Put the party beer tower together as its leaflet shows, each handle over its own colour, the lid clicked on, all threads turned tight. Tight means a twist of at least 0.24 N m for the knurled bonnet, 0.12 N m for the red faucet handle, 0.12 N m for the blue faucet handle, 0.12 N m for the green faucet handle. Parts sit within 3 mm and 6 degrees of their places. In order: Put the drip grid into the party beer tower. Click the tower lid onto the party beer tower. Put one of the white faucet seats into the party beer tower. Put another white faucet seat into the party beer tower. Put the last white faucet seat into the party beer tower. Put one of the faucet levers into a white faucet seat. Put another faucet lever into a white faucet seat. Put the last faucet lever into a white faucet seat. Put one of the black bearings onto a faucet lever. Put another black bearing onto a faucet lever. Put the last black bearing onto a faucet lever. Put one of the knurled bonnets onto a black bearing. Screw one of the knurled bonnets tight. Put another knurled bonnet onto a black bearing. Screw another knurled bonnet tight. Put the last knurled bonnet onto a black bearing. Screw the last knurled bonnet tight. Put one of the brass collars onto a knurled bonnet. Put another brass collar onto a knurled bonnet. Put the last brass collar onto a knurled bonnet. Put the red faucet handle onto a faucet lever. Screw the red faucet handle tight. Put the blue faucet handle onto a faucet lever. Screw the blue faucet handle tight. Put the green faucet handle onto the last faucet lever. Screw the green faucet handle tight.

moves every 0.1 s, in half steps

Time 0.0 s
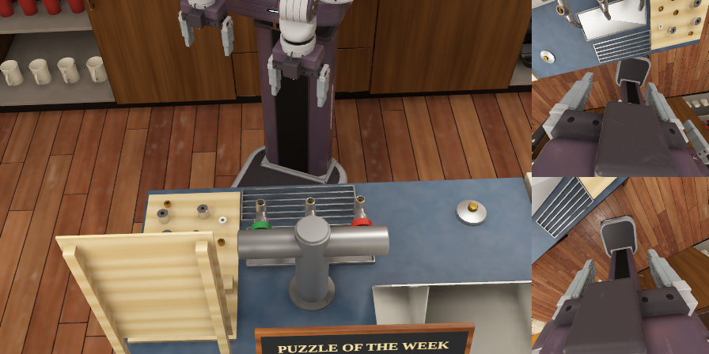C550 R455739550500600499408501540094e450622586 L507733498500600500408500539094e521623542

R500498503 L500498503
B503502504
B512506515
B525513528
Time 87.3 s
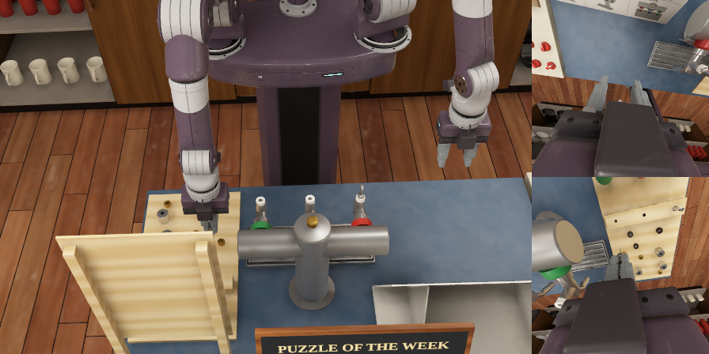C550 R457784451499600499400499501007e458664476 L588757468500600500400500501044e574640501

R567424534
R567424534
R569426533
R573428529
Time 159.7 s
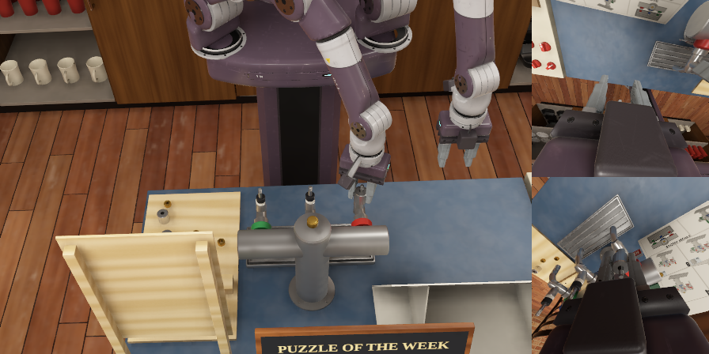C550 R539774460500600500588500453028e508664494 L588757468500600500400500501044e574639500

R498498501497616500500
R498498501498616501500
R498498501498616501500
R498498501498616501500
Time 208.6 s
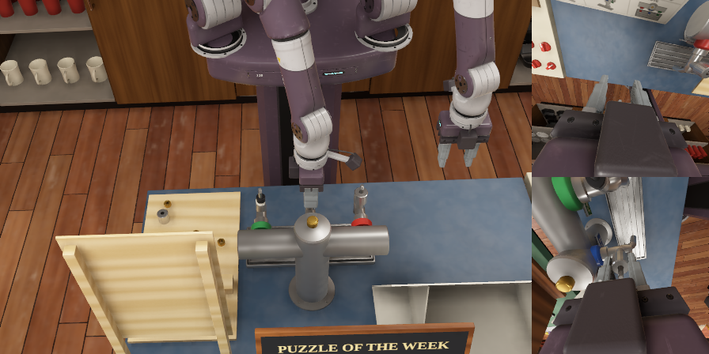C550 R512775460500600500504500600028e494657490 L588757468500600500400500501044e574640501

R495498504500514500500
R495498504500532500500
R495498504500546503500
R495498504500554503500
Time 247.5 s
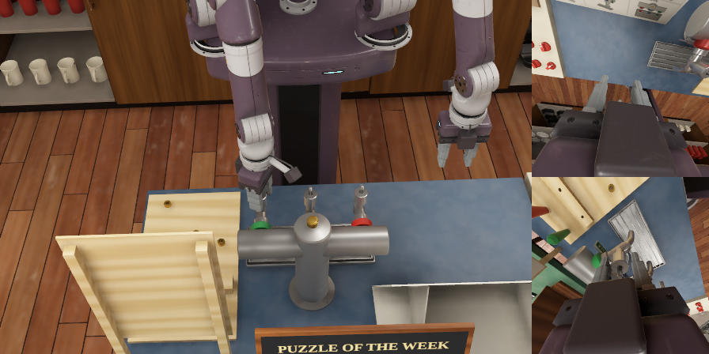C550 R484775460500600500531500595039e478653486 L588757468500600500400500501044e574640501

R498498501502384499500
R498500501502384499500
R498500501500384500500
R500498503500384500500
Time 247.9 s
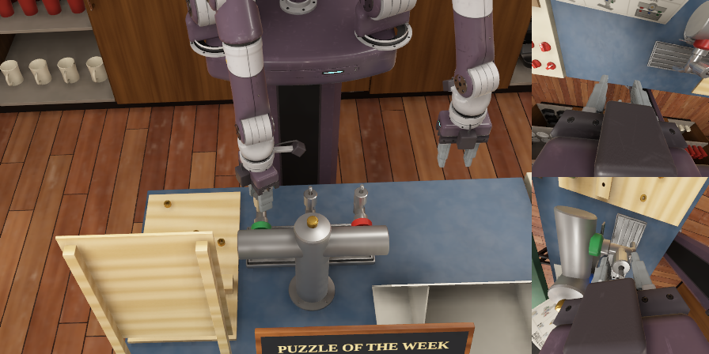C550 R484775460500600500446500584039e478653485 L588757468500600500400500501044e574640501

R500498503502382499500
R498498501502384499500
R497498502500384497500
R497498502499384498500
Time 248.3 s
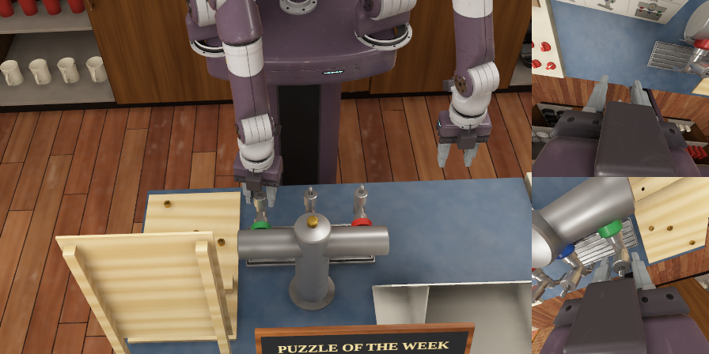C550 R484774460500600500401500511039e477653485 L588757468500600500400500501044e574640501

R498500501500384500500
R500500503500384500500
R500498503500384500500
R498498501500384500500
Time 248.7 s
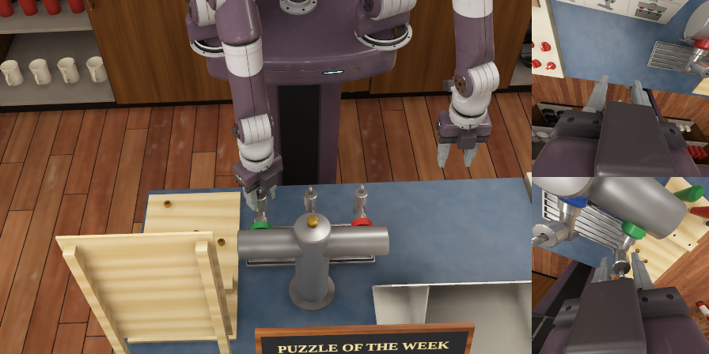C550 R484775460500600500428500431039e478653486 L588757468500600500400500501044e574640501

R498498501500384500500
R500498503500384500500
R500498503500382500500
R497500502500384500500
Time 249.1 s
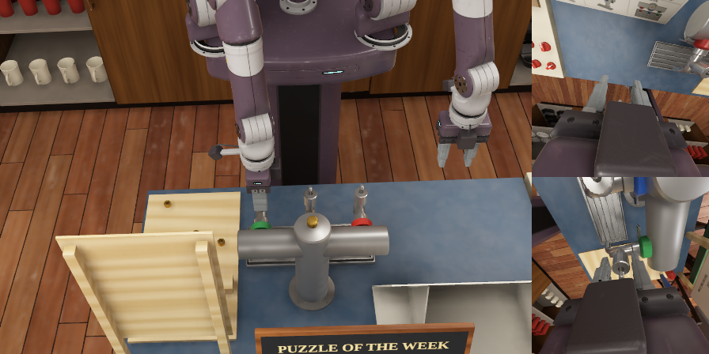C550 R484774460500600500509500400039e478653486 L588757468500600500400500501044e574640501

R498500501502384499500
R498498501502384499500
R498498501499384498500
R500498503499384498500
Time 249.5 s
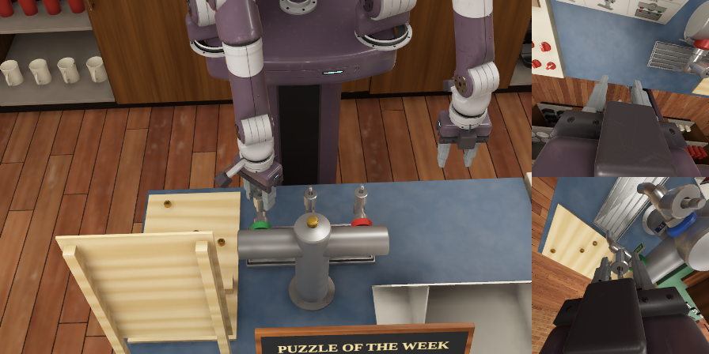C550 R484775460500600500582500443039e478653485 L588757468500600500400500501044e574640501

R500498503500392500500
R498498501500432500500
R498500501500474500461
hold
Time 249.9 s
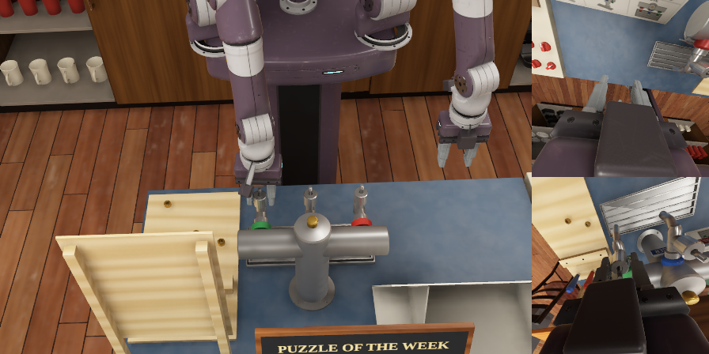C550 R484774460499600500600501493028e478653486 L588757468500600500400500501044e574640501

R500498500499500498500
hold
hold
hold
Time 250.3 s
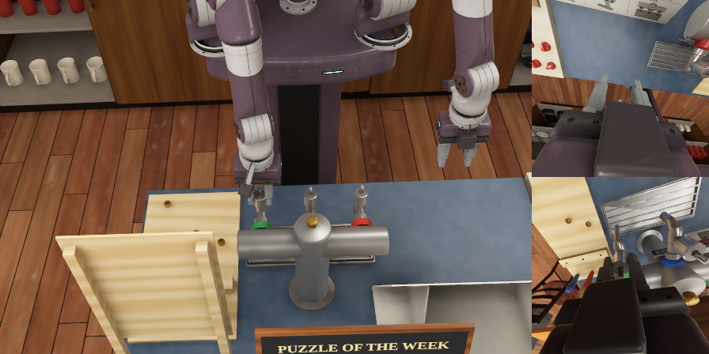C550 R484774460500600500600500494028e478653486 L588757468500600500400500501044e574640501

R501498502499550498500
R501498502500600500500
R501500502498616501500
R500500500498618501500
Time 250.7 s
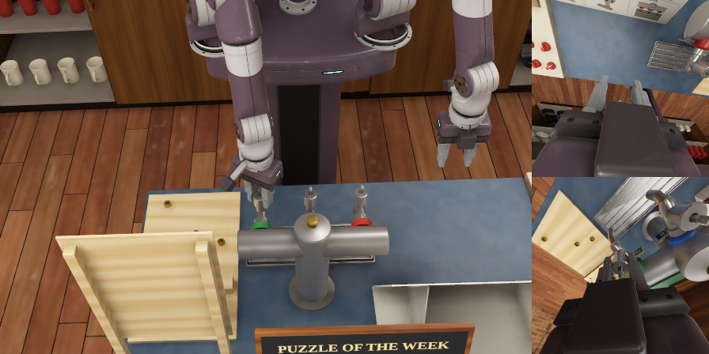C550 R484775460500600500580500440028e478653486 L588757468500600500400500501044e574640501

R500498500500618500500
R500498500500618500500
R500498503498618501500
R500498503498616501500
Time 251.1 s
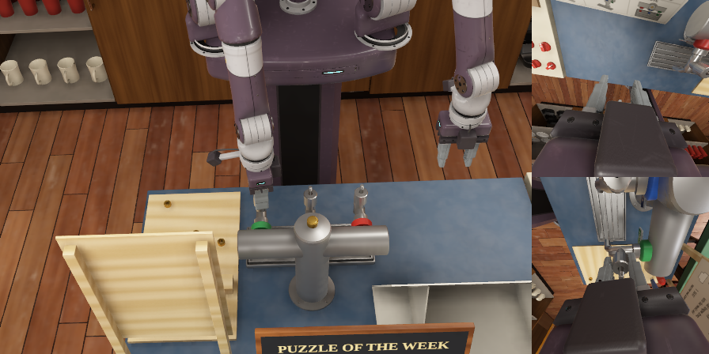C550 R484775460500600500503500400028e478653486 L588757468500600500400500501044e574640501

R500498503500616500500
R500500503500616500500
R500500503500616500500
R500498503500618500500
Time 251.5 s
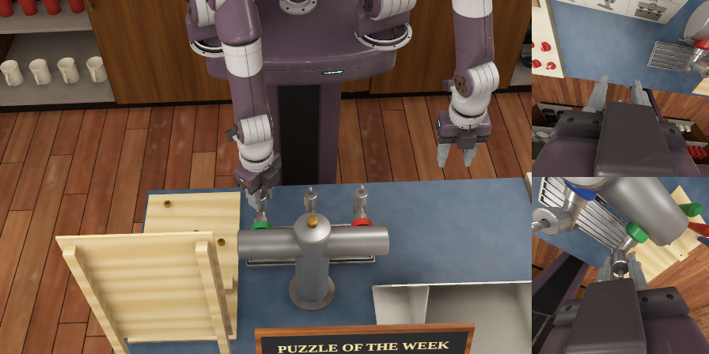C550 R484775460500600500425500434028e477653486 L588757468500600500400500501044e574640501

R500498503501618502500
R501498504500616503500
R501498504498616501500
R501498504500616500500
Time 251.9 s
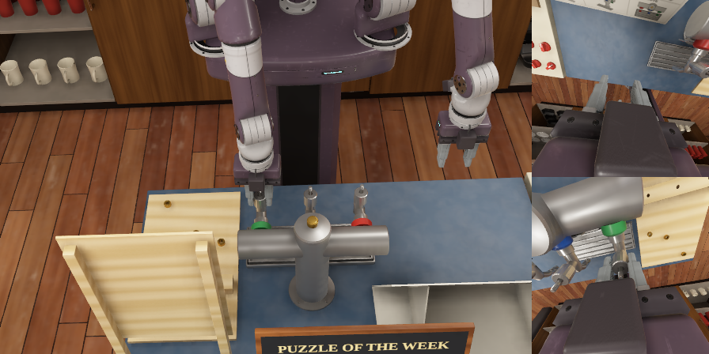C550 R484775460500600499401500517028e477653486 L588757468500600500400500501044e574640501

R501498504500616500500
R502498503500616500500
R502498503500616500500
R502500503500618500500
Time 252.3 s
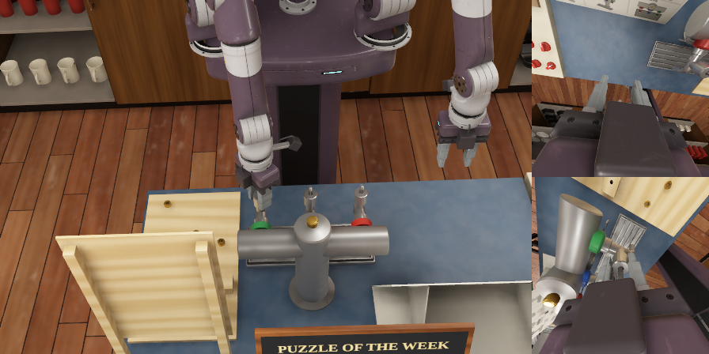C550 R484775460500600500450501587028e477653486 L588757468500600500400500501044e574640501

R502500503500616500500
R502500503501616502500
R502500503501618502500
R502500503500616500500
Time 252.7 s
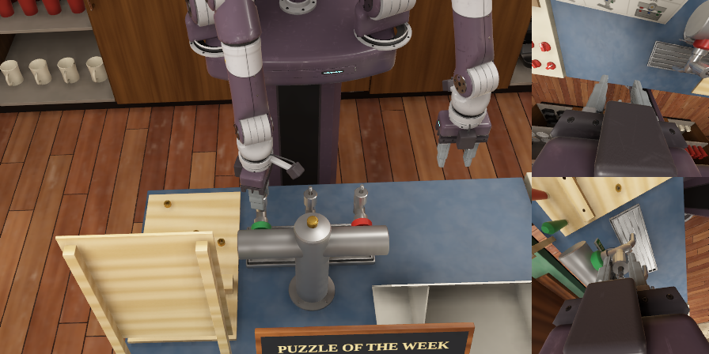C550 R484775460500600500536500593028e477653486 L588757468500600500400500501044e574640501

R503500500498616501500
R503498500498608501500
R503498500498568501500
R503498500500526500511
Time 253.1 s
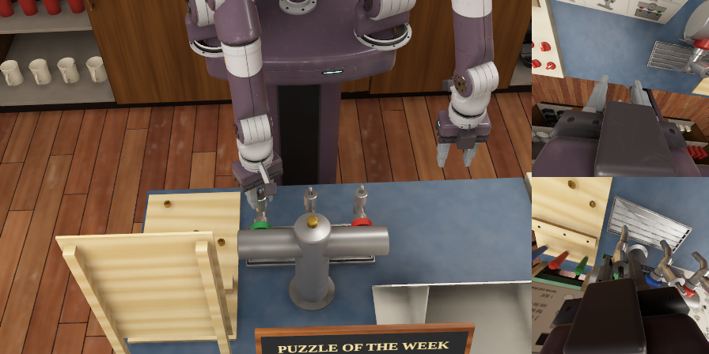C550 R484775460500600500589500546028e477653486 L588757468500600500400500501044e574640501

hold
hold
R500500503
R497500502500492500500
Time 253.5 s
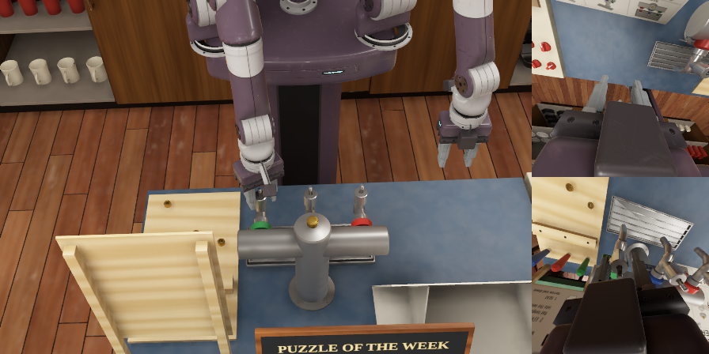C550 R485775460500600500590500544039e478653486 L588757468500600500400500501044e574640501

R497498502500456500500
R497498502499414498500
R500498503499396498500
R500498503500394500500
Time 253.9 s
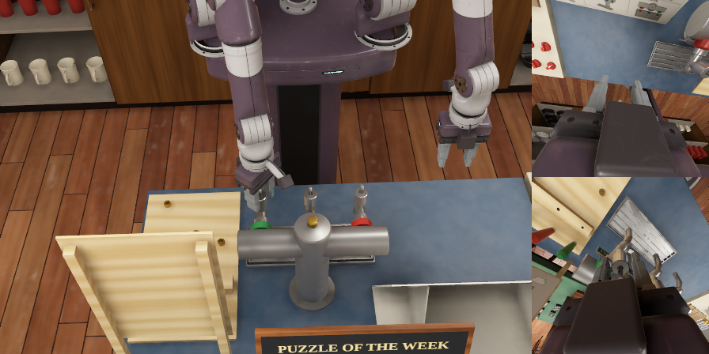C550 R484775460500600500555500584039e477653486 L588757468500600500400500501044e574640501

R498500501500394500500
R498500501500394500500
R498498501502392499500
R500498503502392499500
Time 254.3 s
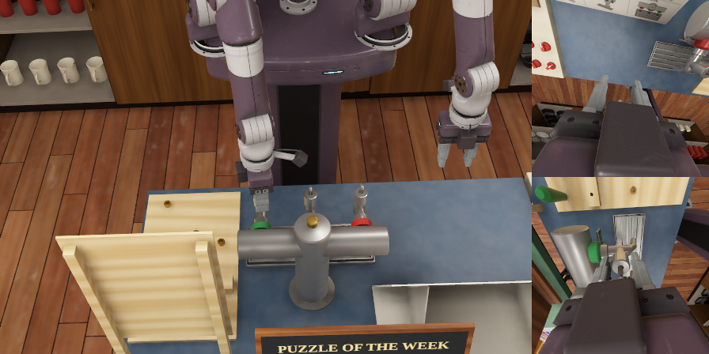C550 R484775460500600500477500597039e478653486 L588757468500600500400500501044e574640501

R500498503500394500500
R498498504500394500500
R498498501502394499500
R498500501502394499500
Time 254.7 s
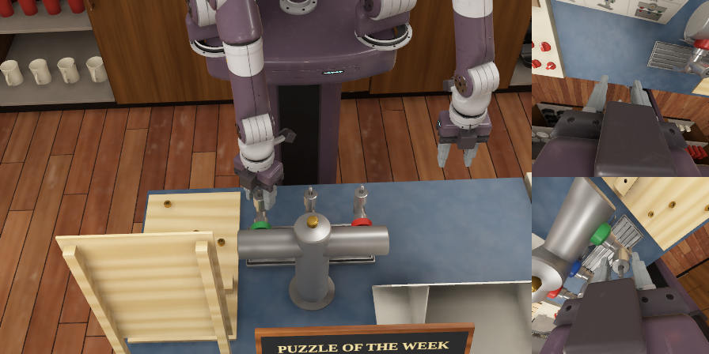C550 R484775460500600500414500550039e478653486 L588757468500600500400500501044e574640501

R498500501499392498500
R498498501499392498500
R498498501500394500500
R500498503500394500500
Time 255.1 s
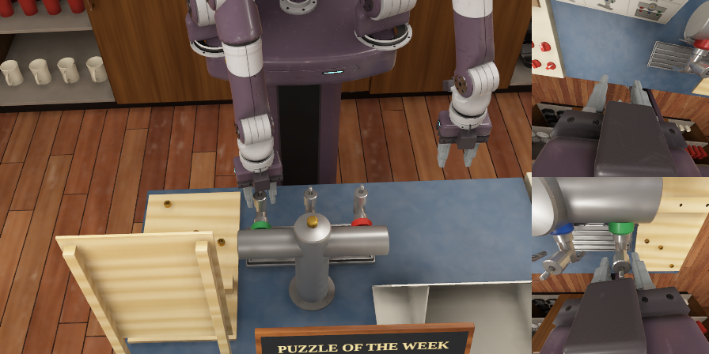C550 R484775460500600499404500472039e477653486 L588757468500600500400500501044e574640501

R500498503500394500500
R498498501500400500500
R498500501500436500500
R497500502500476500461
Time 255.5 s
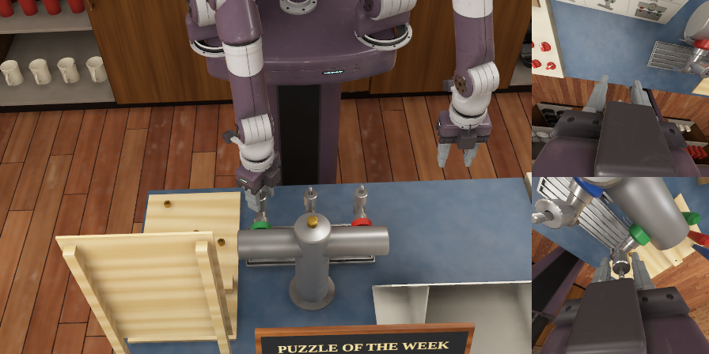C550 R484775460500600499443500418039e478653486 L588757468500600500400500501044e574640501

hold
hold
R500498503
hold
hold
